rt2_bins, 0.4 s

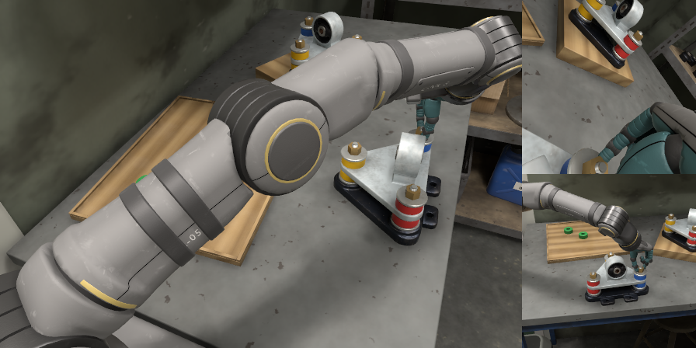R 626 -241 95, 0 0 -100, 92 39 0, 7, tips 13 25 105, 13 53 105, 6 37 60. Base. Camera 12 -246 516, 66 34 -67, 41 -91 -6

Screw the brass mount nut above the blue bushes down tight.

0 128 128 128 128 128 128 219 120 127 128 134 129 128 128 128 128 128 128 128
